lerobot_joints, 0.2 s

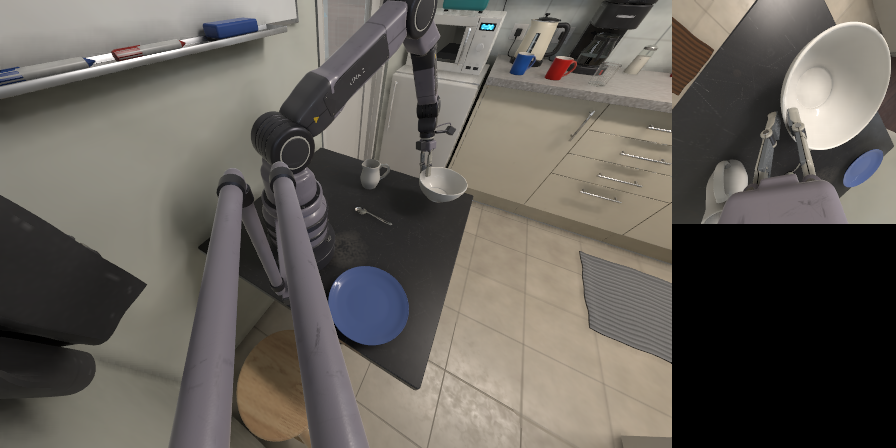R joints -24 56 92 -31 40 34, 464 137 106, 8 -32 -94, 25 -91 33, 11. Camera -1 -424 565, 16 65 -75, 97 -25 0
{"j1.pos": -24.1, "j2.pos": 56.2, "j3.pos": 91.7, "j4.pos": -30.6, "j5.pos": 39.7, "j6.pos": 33.9, "grip.pos": 12}

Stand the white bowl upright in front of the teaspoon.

{"j1.pos": -24.0, "j2.pos": 55.5, "j3.pos": 93.5, "j4.pos": -32.1, "j5.pos": 39.2, "j6.pos": 36.3, "grip.pos": 1}
